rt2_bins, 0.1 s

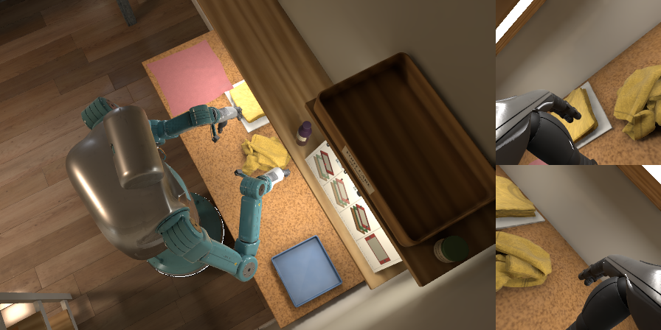R 425 -208 165, 0 0 -100, 100 0 0, 96, tips 15 -12 123, 21 106 124, 4 106 125. L 427 80 179, 0 0 -100, -100 -4 0, 82, tips 15 -1 126, 21 -95 127, 4 -101 126. Base. Camera 108 -497 1698, 17 25 -95, 81 -59 -1

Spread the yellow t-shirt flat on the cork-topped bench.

0 128 128 128 128 128 128 0 128 128 128 128 128 128 128 128 128 135 124 122 128 128 131 30 128 128 128 128 130 128 128 130 127 128 128 128
